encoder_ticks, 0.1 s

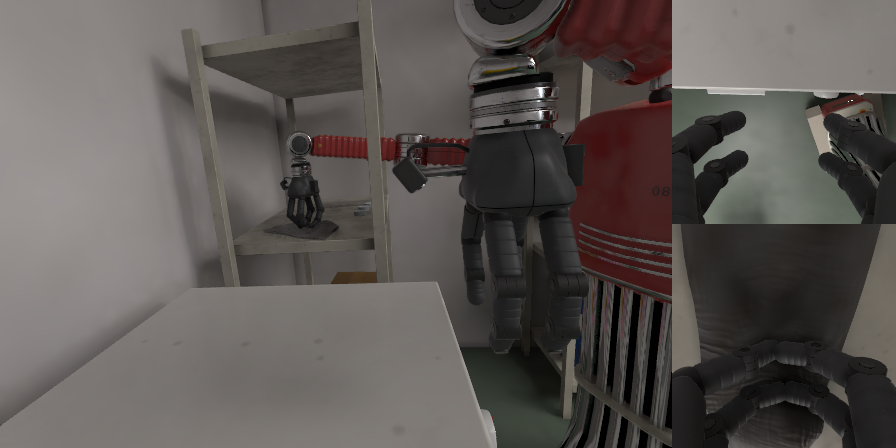R joints 108 41 -90 40 -90 98 -41, 668 -493 914, 0 0 -100, -78 -63 0, 0, tips 18 -10 139, 18 1 135, -18 5 137, -18 -5 137. L joints 114 41 -87 81 -81 104 -71, 598 266 983, 0 0 -100, -37 -93 0, 61, tips 18 39 147, 18 -38 147, -18 -38 147, -18 38 147. Torso joints 296. Camera 790 500 1130, -20 -96 -21, -97 22 -9
3274,2518,1027,2499,1020,3167,1585,0,18,-10,139,18,1,135,-18,5,137,-18,-5,137,3349,2512,1053,2965,1131,3232,1244,61,18,39,147,18,-38,147,-18,-38,147,-18,38,147,296

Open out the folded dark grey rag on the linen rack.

3275,2529,1027,2514,1020,3169,1590,13,18,-21,145,18,19,144,-18,19,144,-18,-19,144,3348,2513,1052,2965,1131,3232,1244,61,18,39,147,18,-39,147,-18,-39,147,-18,39,147,296
